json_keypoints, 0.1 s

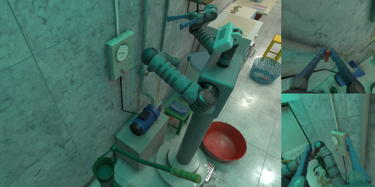R 353 -59 1432, 58 81 -7, 80 -58 -12, 124. L 518 -121 971, 78 -10 -62, -59 -45 -67, 12. Camera 20 946 1919, 32 -61 -73, -86 -50 3
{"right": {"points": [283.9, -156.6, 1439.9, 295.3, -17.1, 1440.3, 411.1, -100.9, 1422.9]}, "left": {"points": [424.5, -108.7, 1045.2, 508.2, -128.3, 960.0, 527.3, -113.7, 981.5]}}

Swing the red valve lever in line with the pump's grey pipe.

{"right": {"points": [283.0, -155.7, 1440.2, 294.5, -16.2, 1440.5, 410.3, -100.1, 1423.3]}, "left": {"points": [422.6, -97.1, 1056.5, 508.8, -117.5, 974.2, 524.3, -98.8, 991.1]}}
